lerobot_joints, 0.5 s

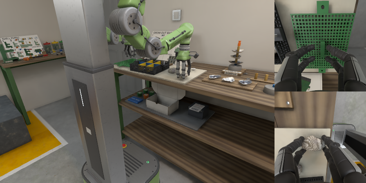R joints 4 -38 72 71 127 139 -60, 394 -221 850, -6 0 -100, -100 -4 6, 47, tips 18 -52 150, 18 11 156, -18 13 156, -18 -51 149. L joints 21 2 54 54 55 -141 -58, 514 363 890, 0 0 -100, 4 100 0, 30, tips 18 23 146, 18 -23 146, -18 -23 146, -18 23 147. Torso joints 721. Base. Camera -502 -716 1180, 65 65 -40, 69 -72 -6
{"right_j1.pos": 4.2, "right_j2.pos": -37.6, "right_j3.pos": 72.3, "right_j4.pos": 70.5, "right_j5.pos": 126.6, "right_j6.pos": 138.9, "right_j7.pos": -59.9, "right_grip.pos": 37, "right_thumb_x.pos": 18.0, "right_thumb_y.pos": -51.6, "right_thumb_z.pos": 149.7, "right_index_x.pos": 18.4, "right_index_y.pos": 11.4, "right_index_z.pos": 155.7, "right_middle_x.pos": -18.4, "right_middle_y.pos": 13.0, "right_middle_z.pos": 156.2, "right_ring_x.pos": -18.4, "right_ring_y.pos": -50.7, "right_ring_z.pos": 149.2, "left_j1.pos": 21.0, "left_j2.pos": 1.6, "left_j3.pos": 54.3, "left_j4.pos": 53.7, "left_j5.pos": 55.1, "left_j6.pos": -141.3, "left_j7.pos": -58.0, "left_grip.pos": 24, "left_thumb_x.pos": 18.3, "left_thumb_y.pos": 23.3, "left_thumb_z.pos": 146.2, "left_index_x.pos": 18.4, "left_index_y.pos": -22.6, "left_index_z.pos": 146.2, "left_middle_x.pos": -18.4, "left_middle_y.pos": -22.8, "left_middle_z.pos": 146.4, "left_ring_x.pos": -18.4, "left_ring_y.pos": 22.6, "left_ring_z.pos": 146.8, "t1.pos": 721.1, "forward.pos": 0.0, "left.pos": 0.0, "turn_left.pos": 0.0}

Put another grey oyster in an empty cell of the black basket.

{"right_j1.pos": -6.8, "right_j2.pos": -35.4, "right_j3.pos": 83.3, "right_j4.pos": 65.8, "right_j5.pos": 117.2, "right_j6.pos": 151.3, "right_j7.pos": -58.5, "right_grip.pos": 36, "right_thumb_x.pos": 17.7, "right_thumb_y.pos": -50.4, "right_thumb_z.pos": 149.8, "right_index_x.pos": 18.4, "right_index_y.pos": 11.2, "right_index_z.pos": 155.7, "right_middle_x.pos": -18.4, "right_middle_y.pos": 9.4, "right_middle_z.pos": 155.5, "right_ring_x.pos": -18.4, "right_ring_y.pos": -49.6, "right_ring_z.pos": 149.4, "left_j1.pos": 20.9, "left_j2.pos": 1.7, "left_j3.pos": 54.1, "left_j4.pos": 53.6, "left_j5.pos": 55.1, "left_j6.pos": -141.3, "left_j7.pos": -58.0, "left_grip.pos": 24, "left_thumb_x.pos": 18.3, "left_thumb_y.pos": 22.6, "left_thumb_z.pos": 145.6, "left_index_x.pos": 18.4, "left_index_y.pos": -22.9, "left_index_z.pos": 146.2, "left_middle_x.pos": -18.4, "left_middle_y.pos": -23.1, "left_middle_z.pos": 146.4, "left_ring_x.pos": -18.4, "left_ring_y.pos": 22.9, "left_ring_z.pos": 146.9, "t1.pos": 721.0, "forward.pos": -0.1, "left.pos": 0.0, "turn_left.pos": 0.0}
